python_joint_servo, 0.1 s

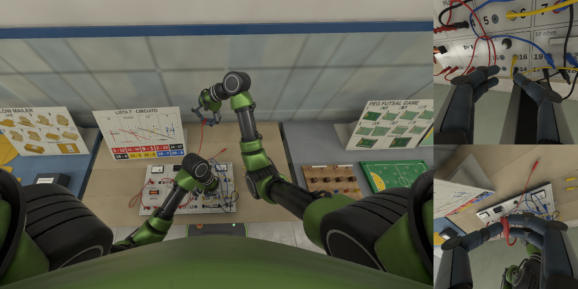R joints -19 23 106 44 -96 152, 521 52 313, -15 24 -96, -35 -92 -17, 6, tips 0 -12 128, 12 11 131, -12 12 130. L joints -34 -17 125 29 -105 125, 254 67 130, -15 27 -95, -20 -95 -24, 24, tips 0 22 146, 12 -19 147, -12 -19 147. Torso joints 716. Base. Head 0 62. Camera 96 0 905, 47 0 -88, 0 -100 0
right.servo_j([-0.332, 0.408, 1.842, 0.774, -1.684, 2.654])
right.gripper.move(0.006)
right.move_thumb(0.000, -0.012, 0.128)
right.move_index(0.012, 0.011, 0.131)
right.move_middle(-0.012, 0.012, 0.130)
left.servo_j([-0.586, -0.292, 2.176, 0.510, -1.828, 2.189])
left.gripper.move(0.024)
left.move_thumb(0.000, 0.022, 0.146)
left.move_index(0.012, -0.019, 0.147)
left.move_middle(-0.012, -0.019, 0.147)
torso.move(0.716)
base.move(0.000, 0.000, 0.000)
head.move(0.000, 1.082)

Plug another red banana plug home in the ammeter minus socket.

right.servo_j([-0.444, 0.431, 1.739, 0.574, -1.721, 2.670])
right.gripper.move(0.000)
right.move_thumb(0.000, -0.008, 0.126)
right.move_index(0.012, 0.006, 0.129)
right.move_middle(-0.012, 0.007, 0.128)
left.servo_j([-0.454, -0.471, 2.393, 0.554, -1.672, 1.816])
left.gripper.move(0.023)
left.move_thumb(0.000, 0.021, 0.145)
